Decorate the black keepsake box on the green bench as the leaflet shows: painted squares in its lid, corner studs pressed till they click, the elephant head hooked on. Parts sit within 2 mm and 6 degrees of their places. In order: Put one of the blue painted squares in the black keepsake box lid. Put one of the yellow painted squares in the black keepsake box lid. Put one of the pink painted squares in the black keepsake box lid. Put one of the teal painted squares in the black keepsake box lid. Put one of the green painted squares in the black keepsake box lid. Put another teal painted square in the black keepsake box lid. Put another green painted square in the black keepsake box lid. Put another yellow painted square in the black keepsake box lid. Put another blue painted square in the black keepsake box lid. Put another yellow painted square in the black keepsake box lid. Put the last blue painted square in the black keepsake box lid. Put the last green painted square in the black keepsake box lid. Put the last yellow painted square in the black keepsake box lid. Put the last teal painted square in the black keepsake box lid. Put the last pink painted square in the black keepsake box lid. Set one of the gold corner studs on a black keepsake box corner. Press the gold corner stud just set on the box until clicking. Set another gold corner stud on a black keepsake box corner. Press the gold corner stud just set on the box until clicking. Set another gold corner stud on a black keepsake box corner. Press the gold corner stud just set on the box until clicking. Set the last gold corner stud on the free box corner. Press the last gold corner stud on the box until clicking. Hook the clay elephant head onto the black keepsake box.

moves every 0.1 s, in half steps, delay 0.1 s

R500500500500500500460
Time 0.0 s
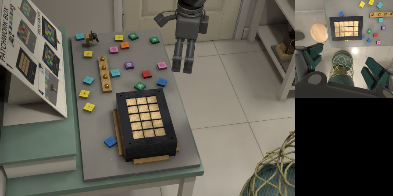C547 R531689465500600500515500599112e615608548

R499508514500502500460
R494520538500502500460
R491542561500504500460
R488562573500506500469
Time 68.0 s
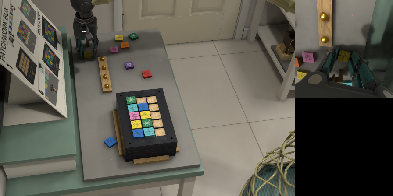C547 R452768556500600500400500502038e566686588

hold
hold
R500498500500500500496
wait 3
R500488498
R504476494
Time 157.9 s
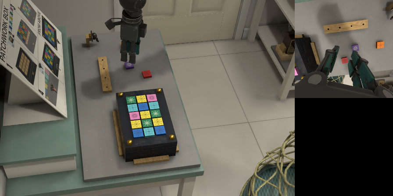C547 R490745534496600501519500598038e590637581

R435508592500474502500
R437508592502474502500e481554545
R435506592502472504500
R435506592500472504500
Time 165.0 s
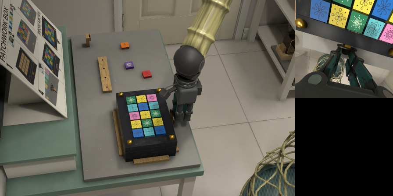C547 R536757472500600500482500598022e592625548

R500512500
R500516500
R500514500
hold
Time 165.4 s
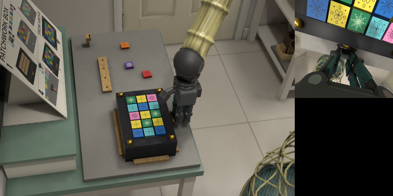C547 R536759472500600500482500598022e591626546

hold
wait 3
R500500500500500500516
hold
hold
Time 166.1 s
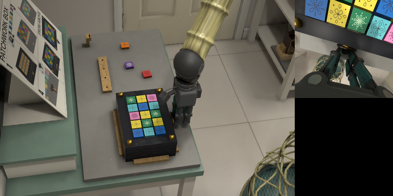C547 R536760472500600500482500598025e591626546

hold
R500496500
R500478500
R498456502
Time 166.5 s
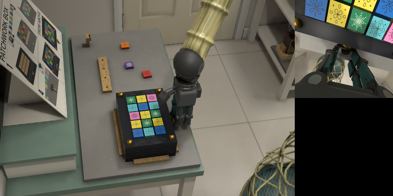C547 R536758472500600500482500598038e592625547

R496432504498500504500e532474526
R490416509498500508540e542468532
R485408515499500510540e550464531
R483412515499500512540e550466529
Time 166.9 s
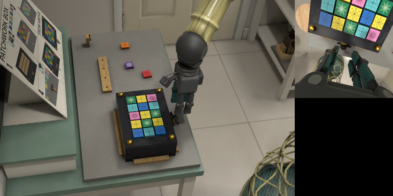C547 R535744473496600500482500598046e598620551

R485428513499500512540
R489450511498500508536
R494474506
R498490502
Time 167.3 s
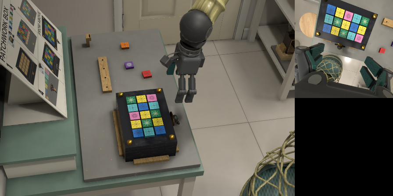C547 R532730476488599498482500598112e607614557

hold
R500500498
hold
hold
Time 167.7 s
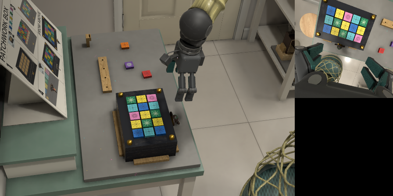C547 R532729476489599498482500598112e607614557

hold
hold
hold
hold
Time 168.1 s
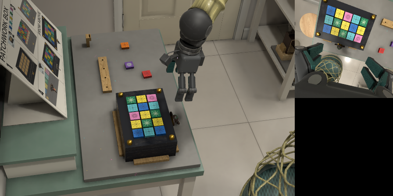C547 R532729476489599498482500598112e607614557

hold
hold
hold
hold
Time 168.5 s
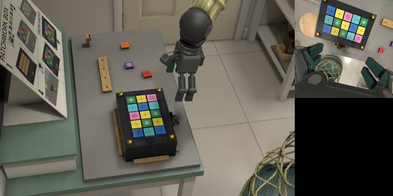C547 R532729476489599498482500598112e607614557

done
